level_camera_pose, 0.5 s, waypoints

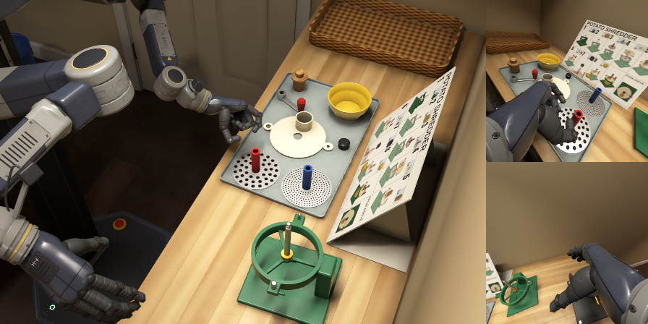R -209 776 434, 56 74 37, 55 0 -84, 96, tips 15 -12 123, 21 106 124, 4 106 125, -13 107 122, -28 104 102. L -18 1096 983, 43 64 -63, -83 0 -56, 21, tips 16 -22 107, 17 -72 108, 6 -44 74, -10 -41 66, -21 -39 60. Base. Camera 1997, -2 77 64, 100 3 0
R448694359556574537555500416096t500500500i500500500m500500500r500500500l500500500 L496774496543564437417500444021t500500500i500500500m500500500r500500500l500500500 B500500500

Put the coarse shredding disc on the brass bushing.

R448694358 L498779492543564437418499443021i501501500
